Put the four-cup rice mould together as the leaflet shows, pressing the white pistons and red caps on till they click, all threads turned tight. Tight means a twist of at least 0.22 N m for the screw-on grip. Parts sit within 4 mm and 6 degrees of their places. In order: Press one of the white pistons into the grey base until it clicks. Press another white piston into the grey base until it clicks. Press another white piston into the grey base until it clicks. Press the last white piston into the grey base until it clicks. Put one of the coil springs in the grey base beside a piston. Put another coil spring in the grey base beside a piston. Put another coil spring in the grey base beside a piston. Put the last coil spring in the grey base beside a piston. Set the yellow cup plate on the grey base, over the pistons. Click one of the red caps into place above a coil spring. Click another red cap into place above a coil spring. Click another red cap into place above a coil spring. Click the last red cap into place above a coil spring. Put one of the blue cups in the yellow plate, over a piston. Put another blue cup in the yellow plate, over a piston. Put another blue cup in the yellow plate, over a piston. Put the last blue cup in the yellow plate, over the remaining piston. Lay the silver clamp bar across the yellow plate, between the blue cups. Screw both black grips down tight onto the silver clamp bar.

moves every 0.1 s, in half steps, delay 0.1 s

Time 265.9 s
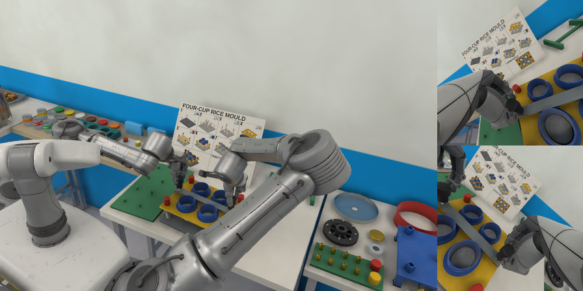C531 R515684465500600500533500594026t515528634i526570635m507569635r489547560e548586380 L467684494500600500467500405026t515472634i526430635m507430635r489454560e372642496

R498504499t499518495 Lt501481495
Rt499519495m499490496 Lt501480495
Rt499519495 Lt500481495
R501500498500504500500t499519495 L498500499500504500500t500481495
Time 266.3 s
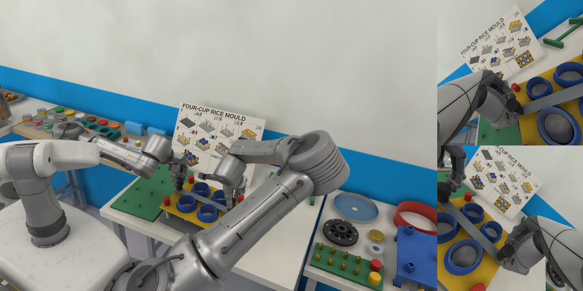C531 R515685466500600500533500595026t515528634i526570635m507569635r489547560e548586381 L467685494500600500467500405026t515472634i526430635m507431635r489454560e373643496

R501500498500538500500t499518495i499493498e476494531 L498500499500538500500t500481495i498510497
R499502497500580500500t499518495 L499500497500582500500t500481495m500508497
R497500501498606499500t499518495e434492584 L496502500500606500500t500481495
R497500501498614499500t499518495m500491496 L496502500498614499500t500482495
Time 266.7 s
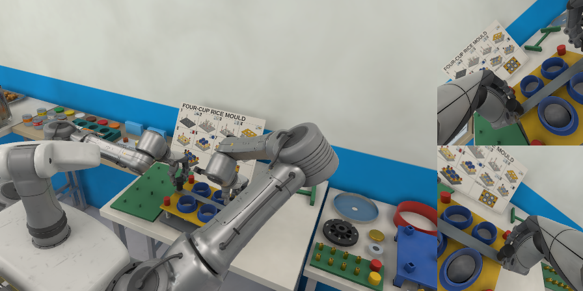C531 R515685466499600500573500568026t515527634i526570635m506569635r489547560e540584391 L467685494499600500427500432026t515472634i526429636m507430635r489454560e361641495

R498502499498612499500t499518495 L496500498498612499500t500482495
R499502497501606498500t499518495 L498500499499606497500t500483496
R499500497501604498500t499518496i499494499e449528566 L498502499499602497500t500483496
R499500497498604499500t499518496 L498502499500602500500t500483496
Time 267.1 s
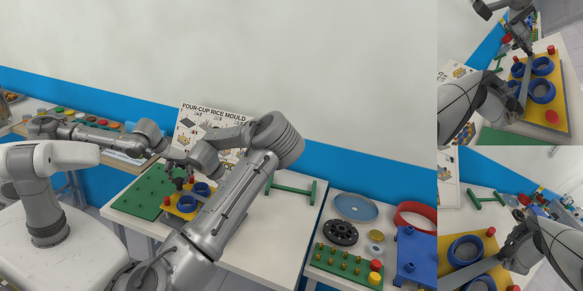C531 R515685465500600501600500496026t515527634i526569635m507569635r489547560e529588405 L467685494499600501400499504026t515471634i526429636m507430635r489454560e354635494

R498502499497606501500t499518496 L498502499500604500500t500483496
R500502500500610500500t499518495 L498500499498610499500t500484495
R500502500500612500500t499518495 L498500499497614501500t499484495m500510496
R500502500500612500500t499518495e500558527 L498502499499616502500t499485496i498513497
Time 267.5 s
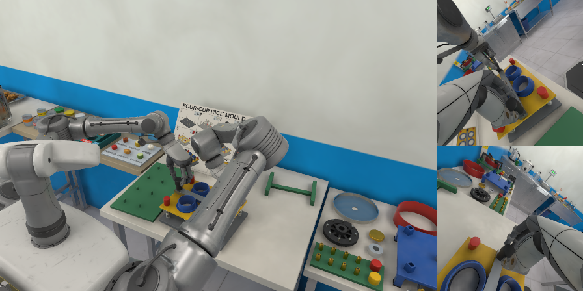C531 R515685465501600500574500433026t515528634i526570635m507569635r489547560e525595412 L467685495501600501425500567026t515470634i526428636m507429636r489454560e362636495

R500502500500614500500t499517495i499493498 L497502496499614502500t499485496
R501502498500614500500t499517496 L496500498499614502500t499485496e620506492
R501502498499592502500t499516496 L496500498501594503500t499484495i498512496
R501502498501550503500t499517496 L496500498501550503500t499484495
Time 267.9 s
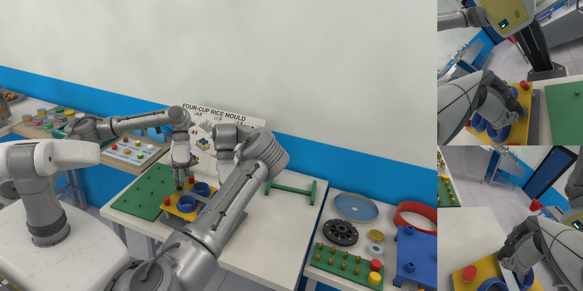C531 R515685465501600499503499400026t515528634i526570635m507570635r489547560e527605415 L467685494501600499498501600026t515471634i525429636m507429635r489454560e385639496

R501500498502516501500t499517496 Lt499483496
Rt499517495 Lt499483495i499510497
Rt499517495 Lt499482495
Rt499509498i499496499m500494498 Lt500490498i499506499m500505499
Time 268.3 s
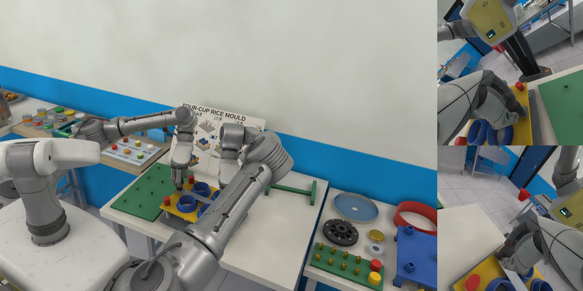C531 R515685465500600500490500401026t515528634i526570635m507570635r489547560e530607414 L467685494500600499511500599026t515472634i525429635m507430635r489454560e391639495

Rt500501500i500499500m500499500 Lt500499500i500501500m500501500
R501502498500498500500t500499500i500501500m500501500 Lt500501500i499500500m500499500
L498502499500496500500t500501500i500499500
R499500497500478500500t500499500i500501500m500501500 L498502499500476500500t500501500
R499500497501434498500i500501500m500501500 L498500499502434501500t500501500i500499500m500499500e443500507
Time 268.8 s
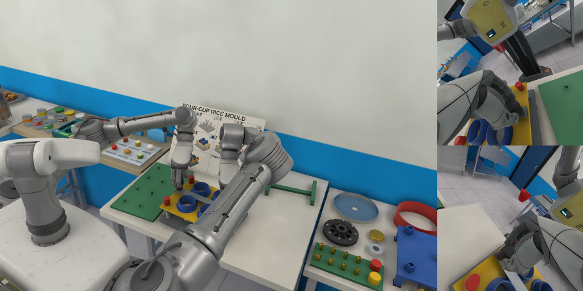C531 R515685465500600499496499400030t514526634i526571635m507571635r489547560e530607415 L467685494500600500504500600030t515474634i525427636m507428635r489454560e389640495

R496498498501400498500t499496500i500504500m500504500 L498498499502400501500t499504500i500496500m500496500
R495496497500390500500t499494500i500507500m500509500r500498505e471456499 L496496498501388498500t499505500i500492499m500492499r500502505e393492505
R497494496500388500500t499496500i500507500r500497507 L496496498499386497500t499503500i500493499m499492499
R502496496501388498500t500499500m500504500r500497507 L499496497499386497500i500496500m499496500r500501506
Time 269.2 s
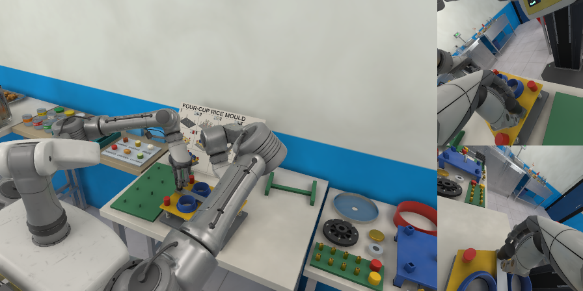C531 R515686465500600500559500419040t514521634i526576635m507578635r489546563e525600415 L466686495499600501442499581040t514478634i525422635m507422635r489455563e374638496

R501496498501390498500r500499506 L502496496501388498500i500500501r500501506
R501498498500394500500t500501500 L503498495501392498500i500501500m500501500r500501506
R502498496500396500500r500500503e523462458 L501498494500396496500
R502498496500396500500e511478474 L502496492500396496500e479536497
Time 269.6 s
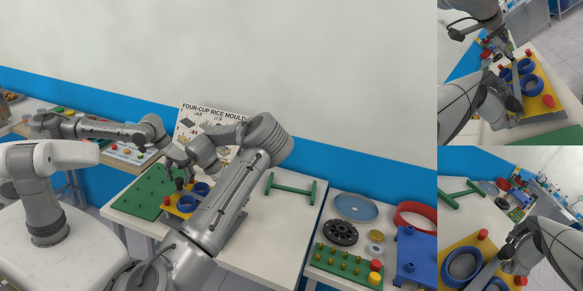C531 R515685465500600500600500496042t514521634i526579635m507580635r489544570e528588406 L466686495498600500400498505042t514478634i525421635m507420635r489456571e354633494

R499496497502396501500 L504496493502394496500
R500498496501392503500 L504498497502390496500
R503498495502390501500t500502500i500498500m500498500 L504498496501388498500t500498500i500501500m500501500
R504498496502388501500t501505500i500495500m500496500 L504498496503386499500t501495500i500504500m500504500
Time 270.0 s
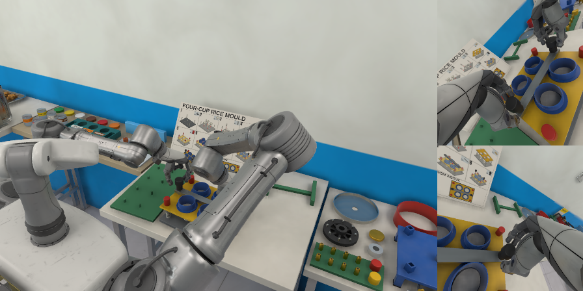C531 R514685465500600499579500561042t514522634i526579635m507580635r489543571e536584396 L466686495500600499420499440042t514478634i525421635m507420635r489456571e356640494

R502498496501400503500m500496500 L504496497503398499500
R502498496501440503500t501504500i500495500m500496500 L502496496502438501500t501496500i500504500m500504500e563506504
Rt501504500i500495500m500496500 Lt501496500i500504500m500504500
R496498500502500501500t501504500i500495500m500496500 L496498498502498501500i500504500m500504500
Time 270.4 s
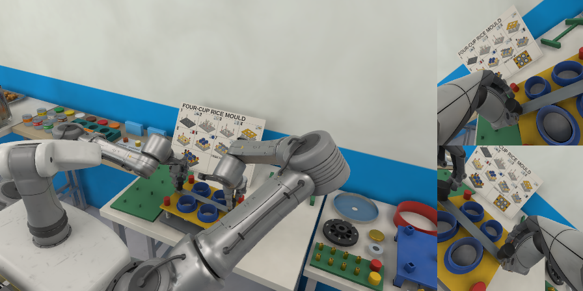C531 R515685465500600500533500594031t515527634i526574635m507574635r489543571e548587381 L467685494500600500466500406032t515473634i525426635m507425635r489456571e372644496

R496498500502504501500t501504500i499500500m500496500 L496498498t500501500i500504500m500504500
Rt500499500m500496500 L499498497500502500500i500499500m500504500
R501498498499514502500t500505499i499497499m500499499 L501498498500514500500m500504500
R499500497499552502500t501511497i499492498m500496498r500500497e468490542 L499500497500552500500t500496500i500502500m500501500
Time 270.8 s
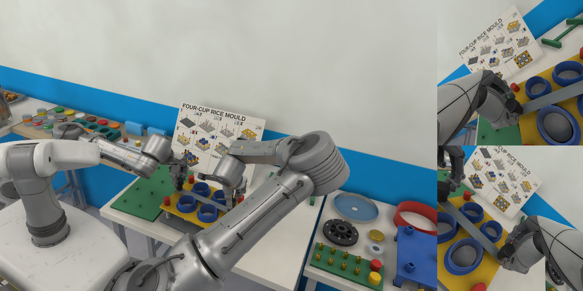C531 R515685465500600500535500594030t515527634i525573636m507572635r489543571e548587381 L467685494500600500464500407030t514474634i525427635m507428635r489456571e372644496

R496500498500590500500t501512498i500493499 L496500498500590500500t501489498i500506499m500503498r500500498
R494498499501610498500t501513497i499493499m500496499r500500497 L496498500501608498500t501484496i499508498m500505497r500500497
R496498500499612497500t501514497i499492499m500495499r500500497e430506588 L497498501499612497500t501485496i499507498m500508497r500500497
R500498500499610497500t501516496i499491498m500494498r500500497 L500496500499610497500t501484496i499509498m500509497r500500497
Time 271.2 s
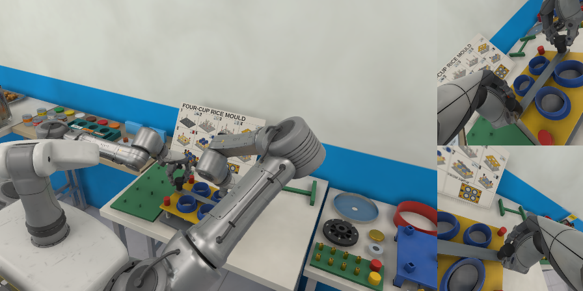C531 R515685465499600500590501544027t515529634i526572636m507571635r489544568e536585397 L467686494499600500410499456026t515471634i525428635m507428635r489456568e356640494

R500498500498608499500t501518495i499490497m500493498r500500497 L500496500499608497500t501484496r500500497
R498500499500606500500t502519495r500501497 L500496500498606499500t501484496r500500497
R500500500500604500500t502519494r500501497 L500496500498602499500t501484496r500499497
R500498500498606499500t502519494r500501497e472546548 L501496498498604499500t501485496i498510497r500499497
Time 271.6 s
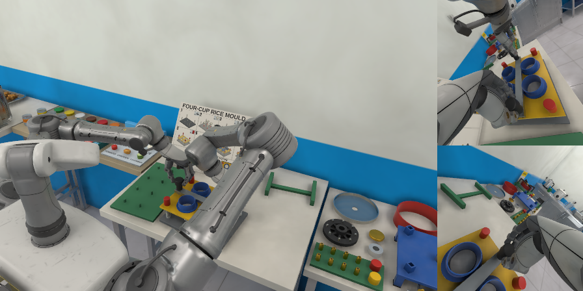C531 R515685465500600501597500478026t515529634i526571635m507570635r489544564e528589406 L467686494499600501403499523026t515470634i526428635m507428635r489456565e355635494

R501498498498610499500t502519495r500501497 L502496496498610499500t501485496r500499497
R503500499500612500500t502518495 L500496496498614499500t500485496r500499497
R503498499500612500500t502518495m499494497r500501499 L500496496500614500500t500485496
R504498497500612500500t502518495r500501499e514554512 L500496496499612502500t500485496r500499498e620506497
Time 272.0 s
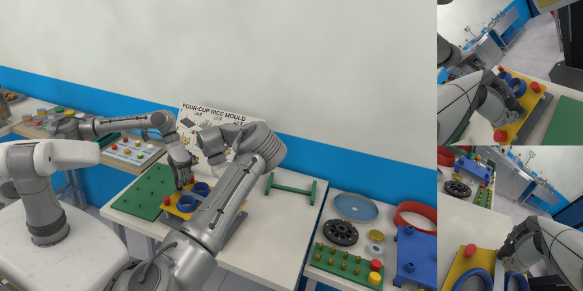C531 R514685465500600500552500414026t515529634i526572635m507571635r489545561e525599414 L467686495501600500449500586026t515470634i526428635m507428635r489455561e370639496

R504500497500610500500t502518495i498490497 L500496496501608503500t500485496r500499499
R502498496500576500500t502518495 L500496496501576503500t500485496
R503498495500532500500t502518495 L497496496501532503500t500486496i499509498m500508497
R500498496502508501500t502518495m500494498 Lt500488497i499508498
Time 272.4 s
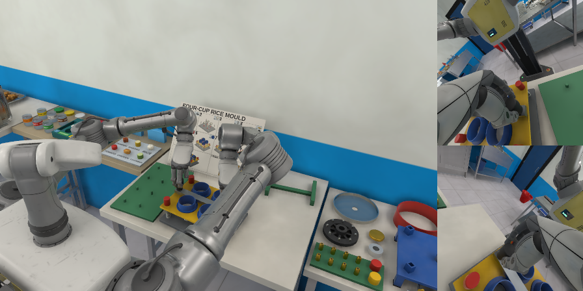C531 R515685466500600499490499400026t515529634i526571635m506570634r489546560e530608415 L467686494500600500511500599026t515470634i526428635m507428635r489454560e391640495

Rt502518495 Lt500489497i499507498m500507498
Rt502518495 Lt500487496i499508498m500507497
Rt501516496i499492498m500495498 L499496497t500488497i499507498m500507498
Rt501507498i499497499m500498499 Lt500495499i500503499m500503499
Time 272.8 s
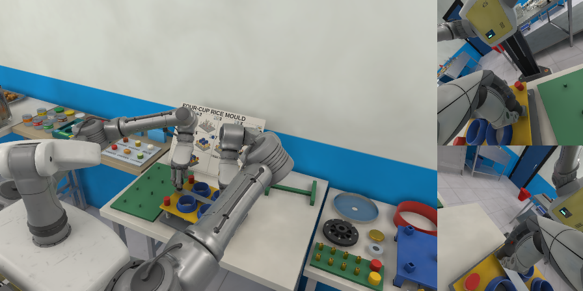C531 R514685466500600500489500401026t515529634i526572635m506570634r489546560e530608414 L467686494500600500511500599026t515471634i526428635m506429635r489454560e391640495

R502498496500498500500t500499500i500501500m500501500 L498496499500498500500t500500501i500499500m500499500
L499496497500496500500t500501500
R502498496500494500500i500501500m500501500 L499498497500492500500i500499500m500499500
R500498496501462498500t500500499i500501500m500501500 L499498497500460500500t500501499i500499500m500499500
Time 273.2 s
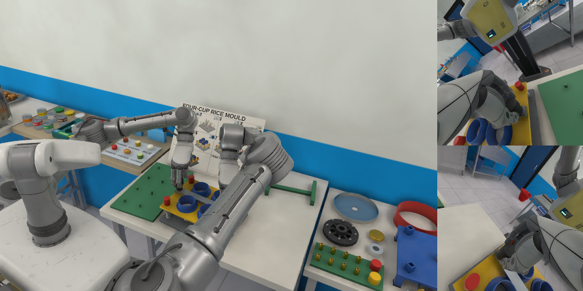C531 R515685465500600500492500400030t515527634i526573635m506572635r489546560e530608414 L467686494500600500509500600030t515473634i526427635m506427635r489454560e390640495

R499498497501420498500t500499500i500502500m500503500 L498498499500418500500t500502500i500497500m500498500e427500508
R496498498500394500500t499495500i500506500m500507500r500499502 L496498498501394498500t499506500i500494500m500494500r500501502
R495496497500388500500t499494500m500507500r500499506 L495496497501388498500t499505500r500501506e390492502
R497496496501388498500t499496500r500498508 L497498496501386498500r500503507
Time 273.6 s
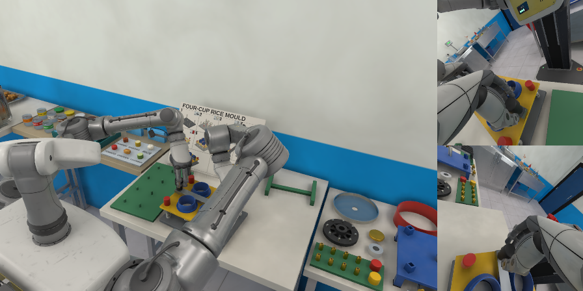C531 R515686465500600500548500412037t514524634i526577635m506577635r489546561e527602415 L467686494499600501453499588037t514476634i526423635m506423635r489454561e377639496

R501498498501388498500t500499500r500498507e494452477 L501498498499386497500t500501500r500502507e406476492
R502498496498390499500r500499505 L502498496499390497500r500501505
R502496496498394499500 L502496496499394497500r500500504
R501496498503398499500r500500502e514482476 L504496493502396496500e466522492
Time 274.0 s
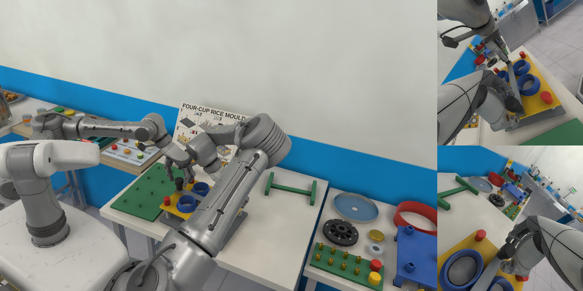C531 R515685465500600499599500485042t514522634i526579635m506580635r489544570e527590407 L466686495498600500401498516042t514479634i526421635m506421635r489457570e355633494

R502500496502396501500e513486478 L504498493502394496500e490550497
R502498496501394503500e552480434 L503498495502392496500e519550503
R503496495501390503500 L502498496501390498500
R503498495502390501500t501503500i500497500m500498501 L505498494501388498500t501496500i500503500m500504500
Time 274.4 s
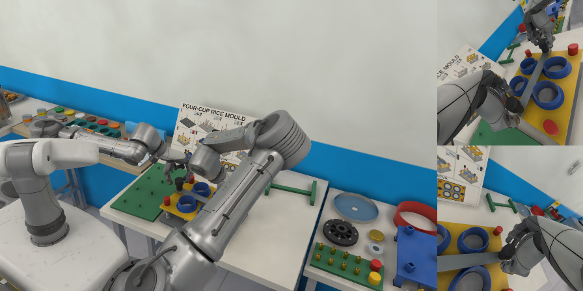C531 R514686466500600499581500559042t514522634i526579635m506580635r489543571e537585394 L466686495499600499419499442042t514479634i526421635m506421635r489457571e358641495

R502498496502388501500t501505500i500495500m500496500 L504496496503386499500t501495500i500505500m500505500
R502498496501414503500i500495500e554518435 L502498496502412501500t501495500m500505500
R504498497503460504500t501504500i500495500m500495500 L502498496502456501500t501496500i500505500m500505500
R498498499t501504500i500495500m500496500 L499498497502490501500t501496500i500505500m500505500
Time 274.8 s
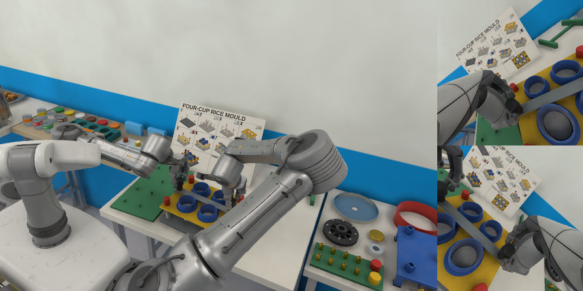C531 R515685465501600500534500594033t515526634i526574635m506576635r489543571e547587382 L467686494500600499465499406032t515474634i526425635m506426635r489457571e370645496

Ri500495500m500496500 Lt500501500i500505500m500505500
R496498498500504500500t500499500i500501500m501495500 Li500505500m501500500
L499498497500502500500t500495499i499502499m500502499
R499500497500526500500t500504499i499496499m500500499 L499498497500528500500t501487497i499505498m500505497r500500497
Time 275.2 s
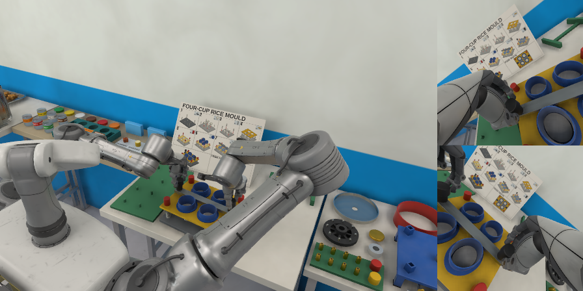C531 R515685465500600500535500594030t515526634i526573636m507572636r489543571e548587381 L467686494500600500465500406029t514474634i526429636m507429636r489457571e372645496

R498500499499570502500t501511498i499492499m500497498r500500498 L499498497500570500500t501485497i499505498m500507497e435486497
R496498500500602500500t501516497i499490498m499495498r500500497 L496498498500600500500t501486497i499507498r500500497
R496498500501612498500t501516496m500493498r500500497e430498588 L496498500501612498500t501485496i499508498m500507497r500500497
R496498498499612497500t501518495i498490497r500500497 L498498499499612497500t501484496m499509497r500500497
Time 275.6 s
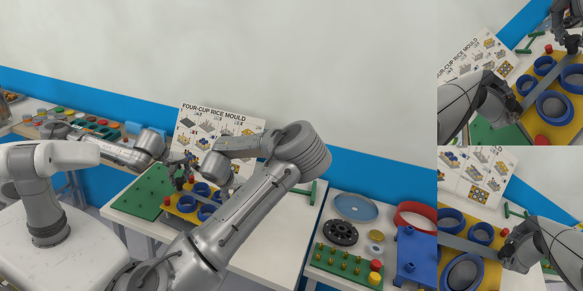C531 R515686465499600501584500555027t515529634i526571636m507571635r489544568e538585394 L467686494498600500416499446026t515472634i526429635m507429635r489457568e358641495

R498498499498610499500t501518495i498489497m500492497r500500497 L498498499499610497500t501483496i498509498r500500497
R500498500498608499500t501518495r500500497 L498498499498606499500t501483496r500499497
R501498498498604499500t501518495r500501497e457534559 L500498500498602499500t501484495m500509497r500499497
R501498498500604500500t501518495r500501497 L500498500498602499500t500484496i499511497r500499497
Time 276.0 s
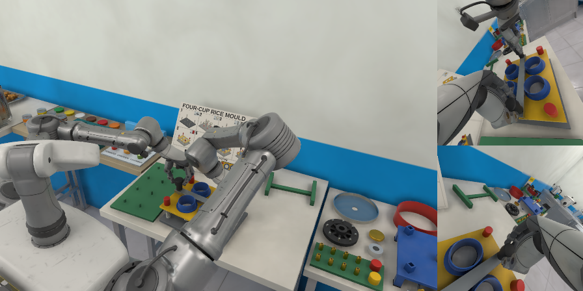C531 R515686465500600500598500480026t515529634i526571636m507571635r489544565e528590408 L467686494499600501402499521026t515471634i525428635m506429635r489456564e355635494

R499498497500608500500t501518495m499493498r500501497 L501498498498608499500t500484496r500499497
R501498498498612499500t501518495r500501497 L500498496498612499500t500485496
R501500498498612499500t501518495 L500498496497612501500t500484496r500499499
R501498498500612500500t501518495r500501499 L500498496499612502500t500484495i498510497r500499499
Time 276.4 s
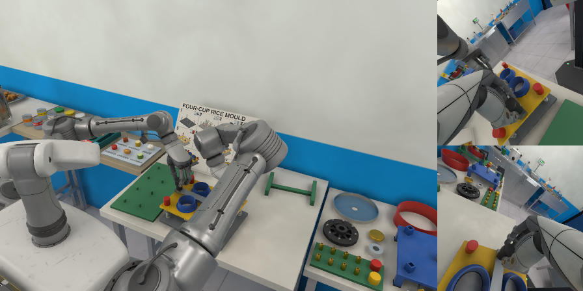C531 R515686465500600500562500421026t515529634i526571636m506571635r489545561e525598414 L467686495501600501438500579026t515471634i526429635m506429635r489455561e366638496

R502498496502612501500t501518495r500501499e522552506 L500498496499614502500t500484495e622504491
R502498496500600500500t500517495 L500498496501600503500t499484496
R502498496500560500500t500518495 L500496496501558503500t499484496
Rt500518495 L497496496501520503500t499483496
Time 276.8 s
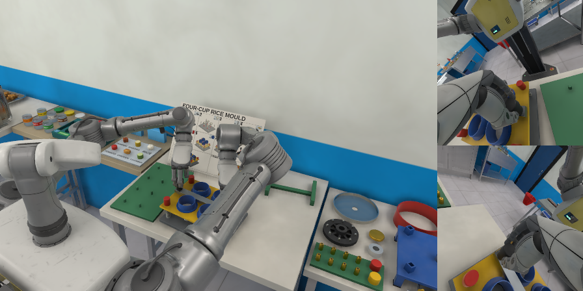C531 R515686465500600499491499400026t515529634i526571636m506571635r489546560e530608414 L467686494501600500509500600026t515472634i525429635m506430635r489454560e390639495

Rt500518495 Lt499483496
Rt500518495 Lt499483495
Rt500518495 Lt499483495
Rt500512497i499493498m500496498 Lt499489497i499506498m500506498
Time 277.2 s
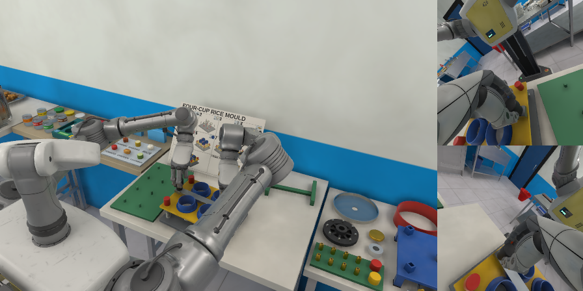C531 R515686465500600500489500401026t515529634i526571636m506571635r489546560e530608414 L467686494500600500511500599026t515471634i525429635m506430635r489454560e391639495

Rt500503500i500498500m500499500 Lt500497500i500501500m500501500
R499498497500498500500t500499500i500501500m500501500 L499498497500498500500t500501500i500499500m500499500
hold
R499498497500484500500i500501500m500501500 L499498497500484500500t500501500i500499500m500499500
R499500497500444500500t500499500i500501500m500501500 L499498497500444500500i500499500m500499500
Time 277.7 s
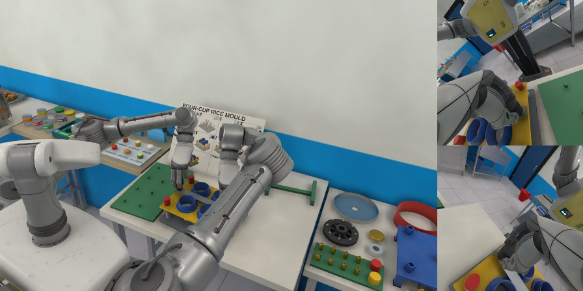C531 R515686465500600500491500400030t515527634i526573636m506572635r489546560e530608414 L467686494500600500509500600030t515473634i526428635m506428635r489454560e390640495

R497498496500406500500t500497500i500504500m500504500 L498498499500406500500t499503500i500496500m500496500e418500509
R495496497501390498500t499493500i500508500m500508500r500498504 L494498499501390498500t499506500i500493500m500493500r500502504
R496496498501388498500i500506500r500497507e479450492 L496496498501386498500t499504500r500503507
R500498496500386500500t500498500m501504500r500498508 L499498497499386497500i500497500r500502508
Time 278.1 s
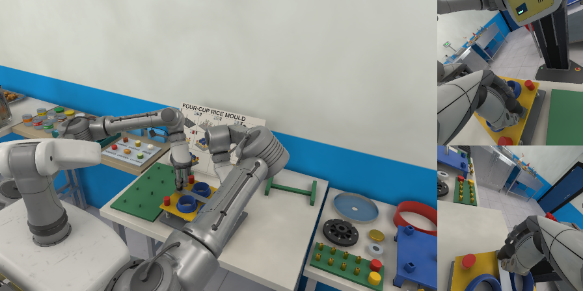C531 R515686465500600500546500411036t514524634i526576636m506576635r489546561e527602415 L467686495499600501454499589036t514476634i526424635m506424635r489454561e375639496

R502498496500388500500r500499506 L502498496499388497500m501499500r500501506e411474490
R504498497501392498500r500500504 L502498496501392498500r500500504
R501496498501396498500r500500503 L501496494501398498500r500500503e453498492
R499496497500398500500e513480478 L501498494500398496500e476538495
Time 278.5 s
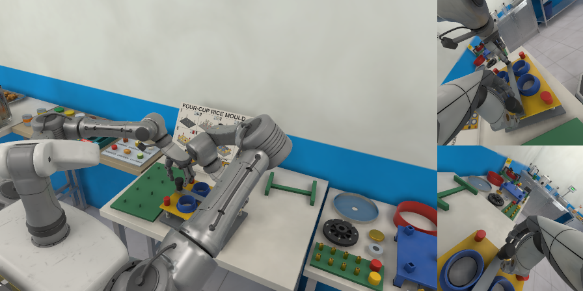C531 R515686465500600500599500483042t514522634i526580636m507580635r489543570e529589406 L466686495498600500402498518042t514478634i526421635m507421636r489457570e355634494

R499498497500396500500 L502500496502394496500
R502498496502392501500 L502500496501390498500
R504498496501390503500t500502500i500496499m500499500 L504498496503388499500t500498500i500501500m500502500
R503500495501390503500t501505500i500493499m500495500 L504498496503386499500t501495500i500505500m500505500
